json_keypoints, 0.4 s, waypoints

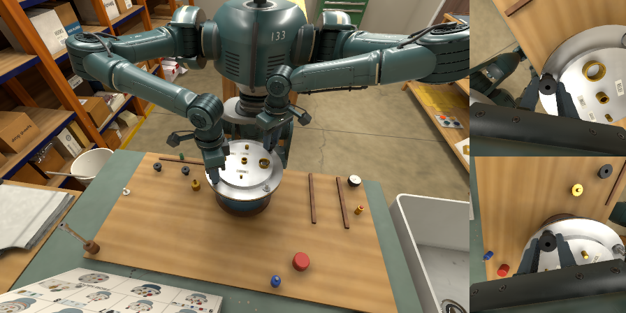R 413 -72 194, 0 0 -100, -91 -42 0, 28. L 265 79 195, 0 0 -100, 75 -66 0, 29. Base. Camera 774 51 676, -67 -12 -74, -16 99 -1
{"right": {"points": [412.6, -72.0, 314.4, 434.8, -61.5, 194.4, 391.0, -82.0, 194.3]}, "left": {"points": [264.4, 78.9, 314.8, 283.1, 62.5, 194.9, 246.4, 94.9, 194.7]}, "base": [0.0, 0.0, 0.000]}

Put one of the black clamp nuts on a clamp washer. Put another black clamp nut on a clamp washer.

{"right": {"points": [412.6, -71.4, 311.4, 427.0, -43.3, 191.4, 397.4, -99.3, 191.4]}, "left": {"points": [263.9, 78.7, 314.0, 266.6, 57.0, 193.9, 262.6, 101.1, 194.0]}, "base": [0.0, -0.1, 0.000]}
